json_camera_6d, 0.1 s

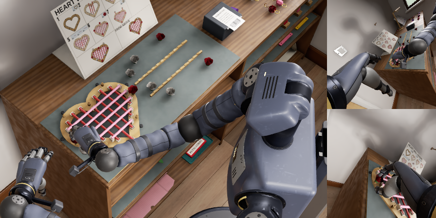R -293 118 1784, -28 23 93, -48 -87 7, 34, tips 15 23 125, 23 70 126, 6 73 124, -10 40 66, -22 39 60. L -343 186 1507, 3 18 98, -10 98 -18, 96, tips 15 12 123, 21 -106 124, 4 -106 125, -13 -107 122, -28 -104 102. Camera 1621, 5 -56 -83
{"right": {"position": [-0.293, 0.118, 1.784], "rotation": [-0.831, 0.428, -0.355, -0.480, -0.875, 0.069], "gripper": 0.034, "thumb": [0.015, 0.023, 0.125], "index": [0.023, 0.070, 0.126], "middle": [0.006, 0.073, 0.124], "ring": [-0.010, 0.040, 0.066], "little": [-0.022, 0.039, 0.060]}, "left": {"position": [-0.343, 0.186, 1.507], "rotation": [0.994, 0.097, -0.047, -0.104, 0.979, -0.175], "gripper": 0.096, "thumb": [0.015, 0.012, 0.123], "index": [0.021, -0.106, 0.124], "middle": [0.004, -0.106, 0.125], "ring": [-0.013, -0.107, 0.122], "little": [-0.028, -0.104, 0.102]}}

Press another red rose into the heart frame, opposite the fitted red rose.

{"right": {"position": [-0.292, 0.126, 1.797], "rotation": [-0.831, 0.434, -0.348, -0.491, -0.866, 0.090], "gripper": 0.032, "thumb": [0.015, 0.023, 0.125], "index": [0.023, 0.070, 0.126], "middle": [0.006, 0.069, 0.125], "ring": [-0.010, 0.041, 0.065], "little": [-0.021, 0.039, 0.060]}, "left": {"position": [-0.345, 0.186, 1.508], "rotation": [0.994, 0.096, -0.050, -0.103, 0.979, -0.176], "gripper": 0.096, "thumb": [0.015, 0.012, 0.123], "index": [0.021, -0.106, 0.124], "middle": [0.004, -0.106, 0.125], "ring": [-0.013, -0.107, 0.122], "little": [-0.028, -0.104, 0.102]}}
